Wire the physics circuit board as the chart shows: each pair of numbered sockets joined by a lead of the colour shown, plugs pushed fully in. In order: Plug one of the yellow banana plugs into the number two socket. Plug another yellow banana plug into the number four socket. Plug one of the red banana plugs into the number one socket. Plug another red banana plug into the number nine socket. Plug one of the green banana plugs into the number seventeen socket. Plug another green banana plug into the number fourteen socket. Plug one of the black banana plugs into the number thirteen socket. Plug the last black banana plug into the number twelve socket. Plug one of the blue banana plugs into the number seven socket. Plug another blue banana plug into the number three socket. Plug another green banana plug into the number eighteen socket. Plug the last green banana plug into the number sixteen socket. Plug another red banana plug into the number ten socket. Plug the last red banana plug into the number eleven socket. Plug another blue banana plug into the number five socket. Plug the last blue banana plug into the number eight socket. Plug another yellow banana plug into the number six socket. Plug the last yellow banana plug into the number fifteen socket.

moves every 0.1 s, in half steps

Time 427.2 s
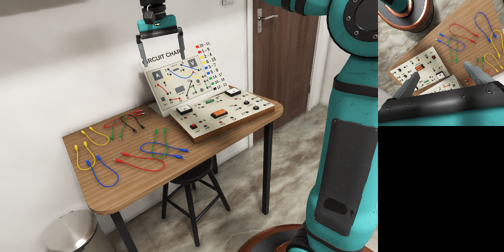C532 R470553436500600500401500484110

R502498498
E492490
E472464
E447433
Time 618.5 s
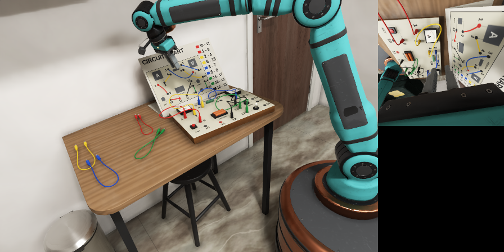C532 R473577495531593522442500581020

hold
hold
R501496496500498500510
R490496486498484498500
R479498472497466495500
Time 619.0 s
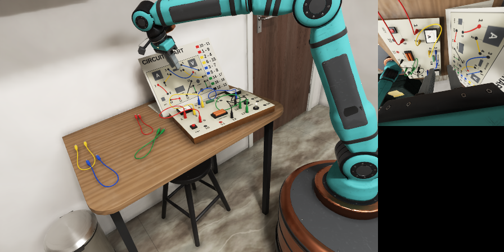C532 R473576495530593522440501580030

R465500458494444491500
R460500451491428487500
R457500449490416484500
R459500450490412481500
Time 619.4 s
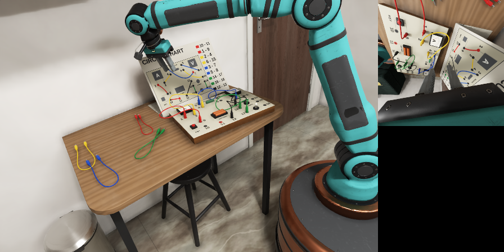C532 R466577488527592529415509552030

R460500453491412481500
R463500456491412479500
R466500457491412477500
R467502458492412475500
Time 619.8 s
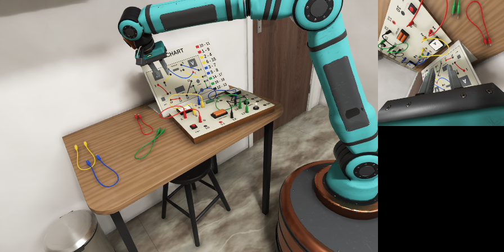C532 R460577480522590537403522502030

R468504459493414472500
R468508462495414472500
R471512464495414468500
R474516467496414466500
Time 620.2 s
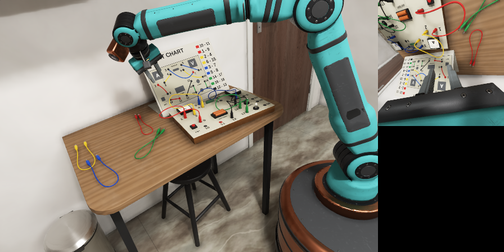C532 R454579474517588544419538455030

R476522468496416465500
R478528471497418463500
R480532476497418460500
R483536479497420458500
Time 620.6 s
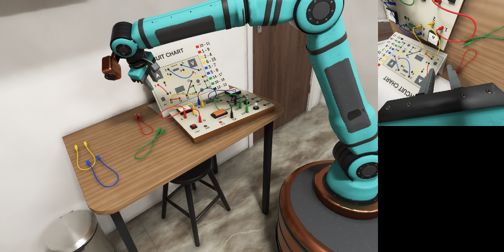C532 R450584469513586549460550423030

R486540483499420456500
R490542486498422455500
R494546489497422451500
R494546489497422450500
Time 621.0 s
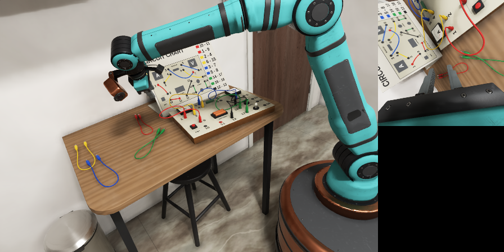C532 R447591467512583554513553416030

R495548491497424450500
R495550490497424450500
R495552490499426448500
R496554490498426448500
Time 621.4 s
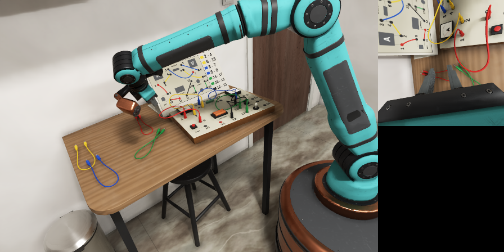C532 R446600465511580558562540433030

R494558490498426446500
R494562490497428446500
R493572488499432446500
R493580487500442452500
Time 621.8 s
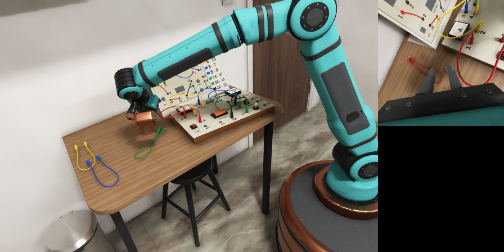C532 R445611464510578562593515467030

R493582489499460466500
R497572494
R500548496
hold
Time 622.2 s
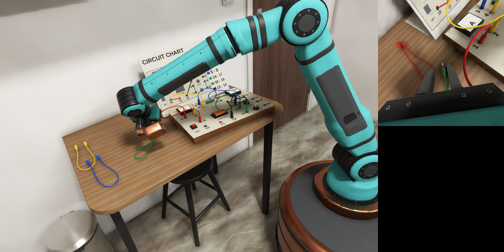C532 R444623463511576564599500484030

hold
hold
hold
R504504517500502500485
R509510533500504500500
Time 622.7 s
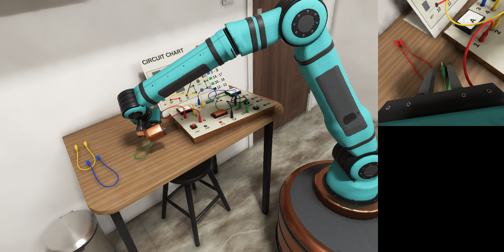C532 R444625463511576564599500483028

R512518541500506500500
R513522539
R510526525
R505526510
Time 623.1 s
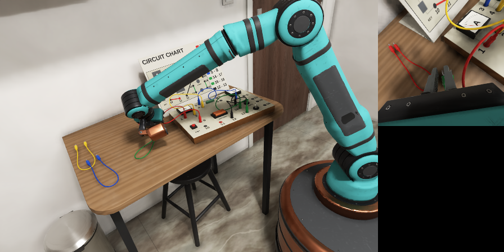C532 R445629470513576563598500481015

R504524502
R502518500
R502512500
hold
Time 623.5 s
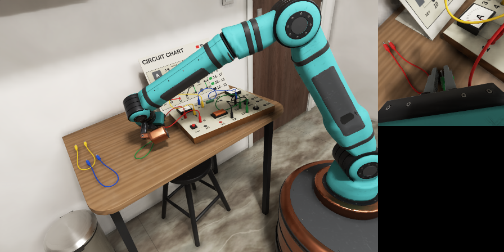C532 R446633470513576563598500481015

hold
R502498498500500502539
hold
hold
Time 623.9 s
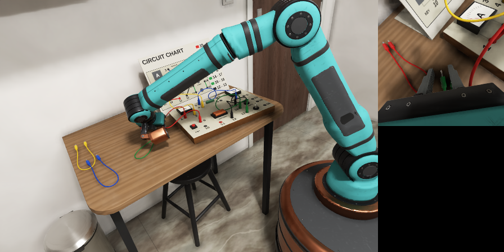C532 R446634470512576563598500481034

hold
hold
hold
R502496498
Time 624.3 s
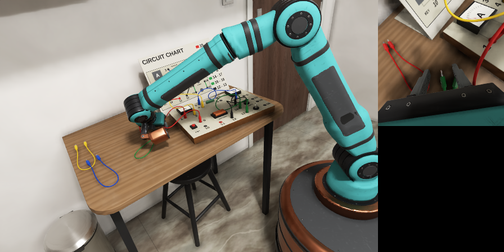C532 R446634470512577563598501481054

R500486494
R499474488500500500476
R496466476
R495464463
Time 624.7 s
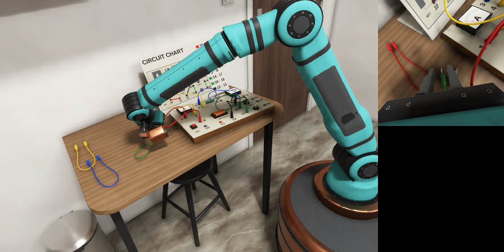C532 R445630468512577563598500481030

R495470462
R496480468
R499488482
hold
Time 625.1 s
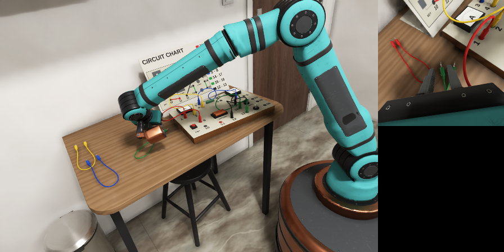C532 R444627463512577563598500481030

hold
hold
R498512498500500500490
R494528498500498500500
R494536498
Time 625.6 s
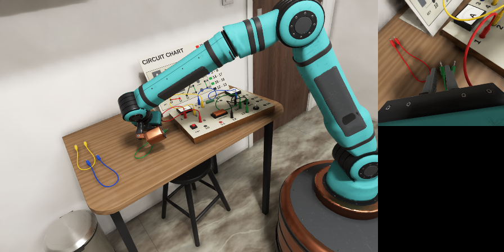C532 R444629463512577563598500481020

R498532500
R502520500
hold
hold
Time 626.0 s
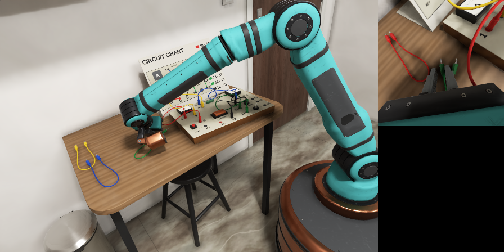C532 R443634463512577563598500482020

R502498498500500500480
hold
hold
hold
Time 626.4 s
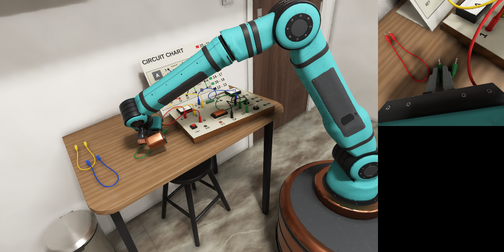C532 R443634463512577563598500482010

hold
hold
R500466496500500502500
R496430494500500504500
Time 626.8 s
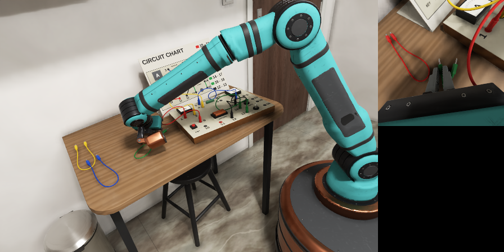C532 R443632463511577563598500482010

R489388485497498512500
R482362474494498518500
R474346465491496523500
R470340459488496527500
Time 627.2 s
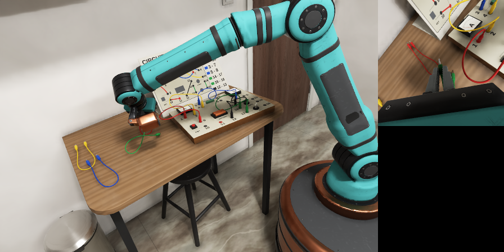C532 R440609459503580560598510483010

R467338459489494526500
R467338459487494528500
R468338456487494527500
R469338453485492527500
